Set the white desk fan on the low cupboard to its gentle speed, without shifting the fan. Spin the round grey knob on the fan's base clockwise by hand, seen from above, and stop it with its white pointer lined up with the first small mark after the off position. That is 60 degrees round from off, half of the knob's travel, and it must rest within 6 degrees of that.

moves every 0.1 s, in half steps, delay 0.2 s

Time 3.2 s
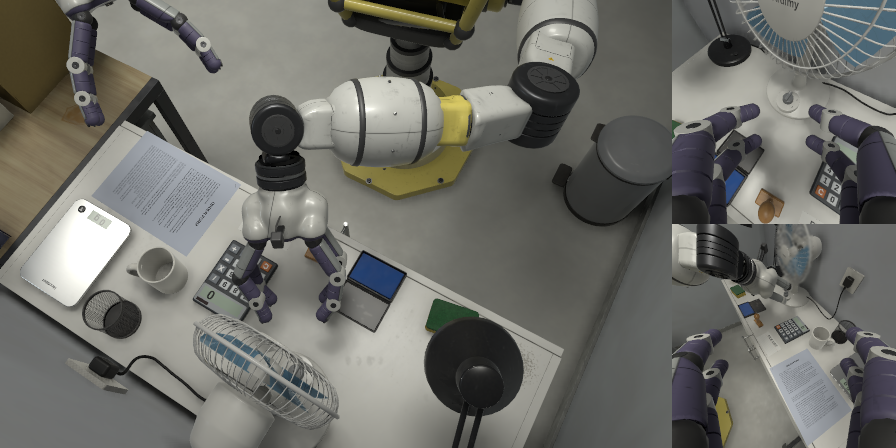C568 R406697396536562430413497452202t529383735i529616735m471616735r471384735e332734520 L467746308501572431400501500080t529553734i529447735m471447735r471553735e579713388

hold
hold
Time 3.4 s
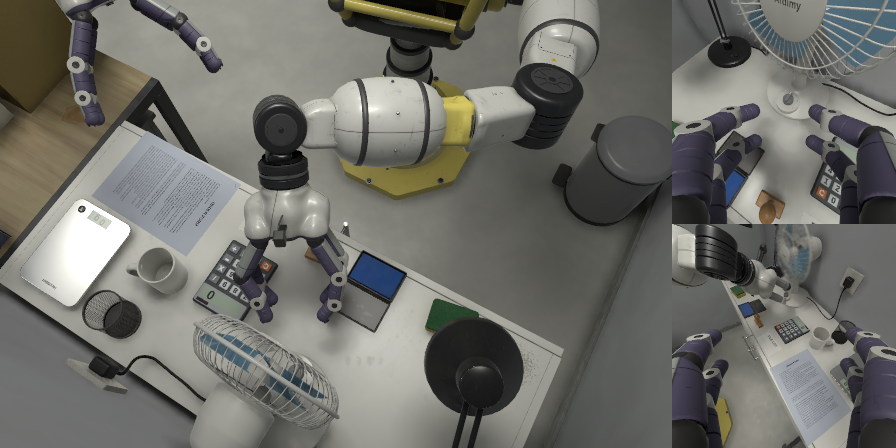C568 R406697396536561430413497452202t529383735i529616735m471616735r471384735e332734520 L467747308500572431400500501080t529553734i529447735m471447735r471553735e580713387

L498498499
hold
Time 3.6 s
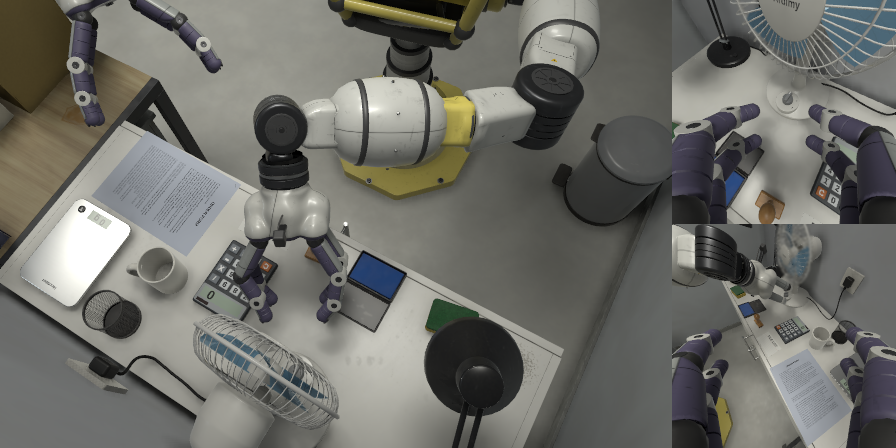C568 R406697396536561430413497452202t529383735i529616735m471616735r471384735e332734520 L467747308500572430400500501080t529553734i529447735m471447735r471553735e581713387

hold
hold
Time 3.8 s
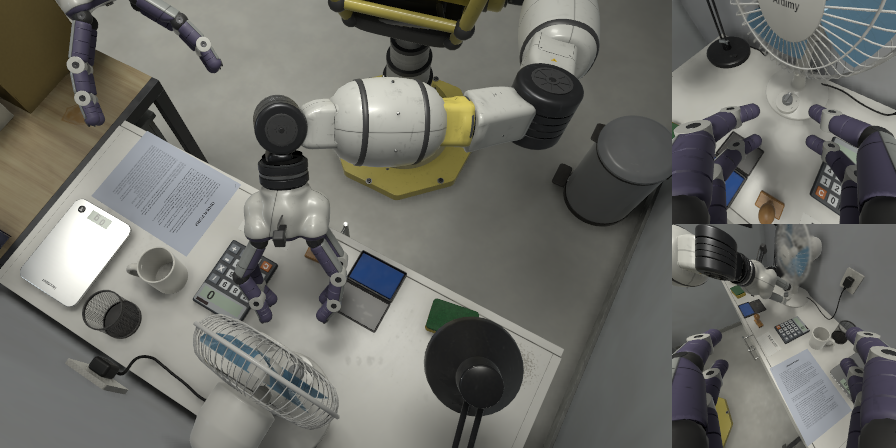C568 R406697396536561430413497452202t529383735i529616735m471616735r471384735e332734520 L467746307500572430400500501080t529553734i529447735m471447735r471553735e580713387

L497514482490500501500
L495530464478498502500
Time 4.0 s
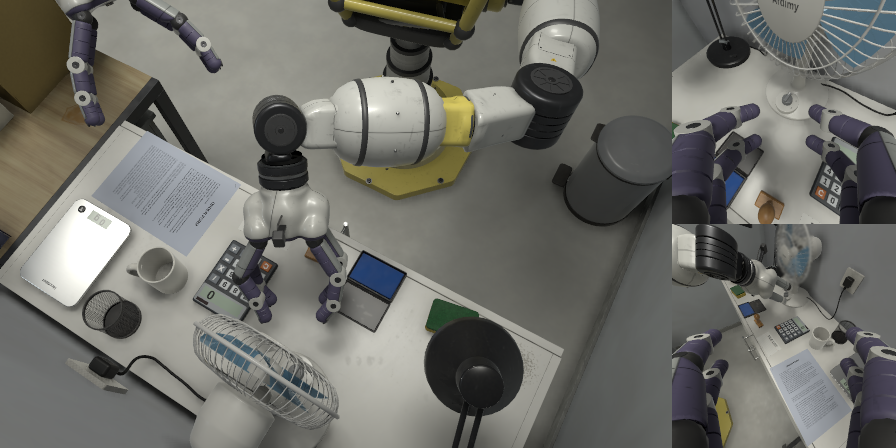C568 R406697396536561430413497452202t529383735i529616735m471616735r471384735e332734520 L467746307500572430400500501080t529553734i529447735m471447735r471553735e580713387

L492548446467498500500
L491548440461500500500
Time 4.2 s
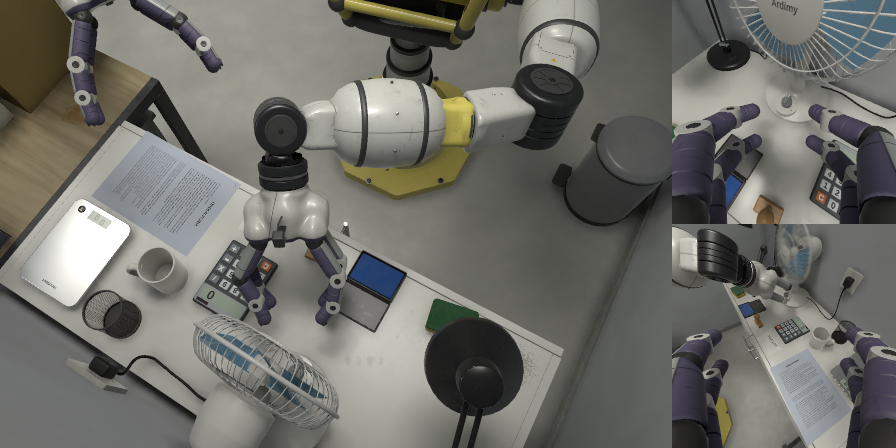C568 R406697397536561430413497452202t529383735i529616735m471616735r471384735e332734520 L467749304500567425400500500080t529553734i529447735m471447735r471553735e581715387

L493548434459500500500
L495542433463502501500
